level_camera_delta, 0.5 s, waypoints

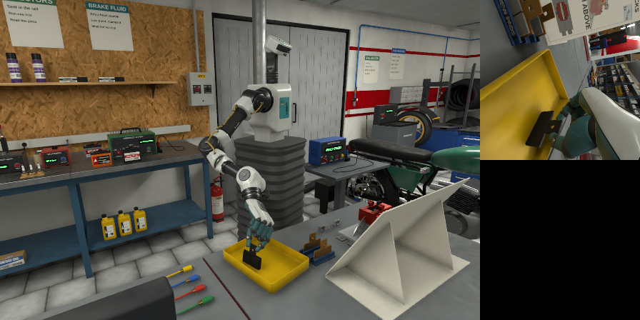R 29 466 738, -39 84 -39, 70 0 -71, 11, tips 14 29 124, 15 64 125, 7 45 62, -10 43 56, -22 41 51. Base. Camera 533, -1 25 97, 100 3 0

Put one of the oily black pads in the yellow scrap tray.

R522534523509500491489t502516495i502485495m500499501r500499500l501499501 B500500500
